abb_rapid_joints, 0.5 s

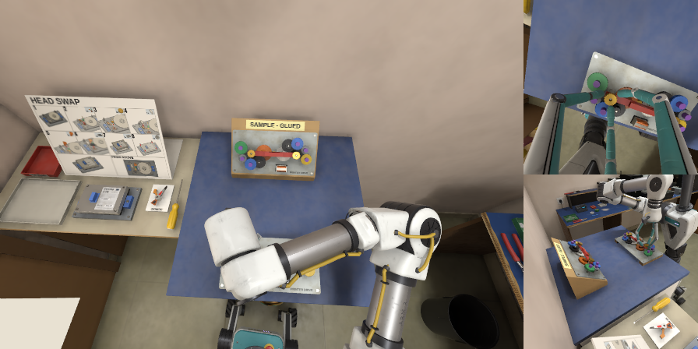R joints 126 15 -64 126 124 -102 -147, 379 68 72, 0 0 -100, -7 -100 0, 31, tips 0 -22 199, 19 11 199, -19 11 200. Torso joints 147. Base. Camera 297 5 741, 47 6 -88, 13 -99 0
MoveAbsJ [125.8,15.5,-64.1,126.5,123.6,-102.0,-146.9], vmax, fine, tool0;
g_MoveTo 30.6;
Set_thumb [0.0,-21.7,199.3];
Set_index [18.8,10.7,199.2];
Set_middle [-18.7,11.1,199.7];
Set_torso [146.9];
Set_base [0.0,0.0,0.0];

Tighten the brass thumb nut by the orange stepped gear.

MoveAbsJ [125.7,15.5,-64.2,126.6,123.5,-101.9,-146.8], vmax, fine, tool0;
g_MoveTo 5.4;
Set_thumb [0.0,-6.6,195.5];
Set_index [1.5,1.1,193.9];
Set_middle [-0.2,-0.2,194.0];
Set_base [0.0,-0.1,0.0];
